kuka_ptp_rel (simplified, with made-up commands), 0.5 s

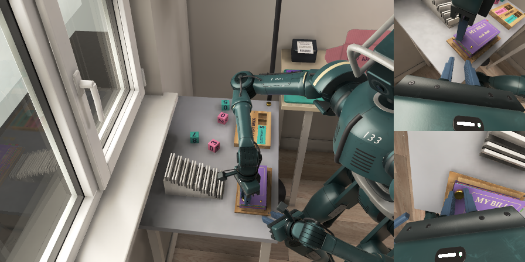R joints 72 42 -97 114 -110 78 71, 378 -142 41, 1 1 -100, 7 -100 0, 21. L joints -3 13 -26 122 -132 71 -42, 341 -23 70, 21 -80 -57, -97 -26 0, 25. Torso joints 352. Base. Camera 730 650 1161, -17 -72 -68, -96 28 -5

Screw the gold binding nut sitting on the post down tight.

R: PTP_REL {A1 -5.60, A2 -0.02, A3 6.55, A4 -0.22, A5 -2.36, A6 4.18, A7 59.92}
R: GRIP(35.8)
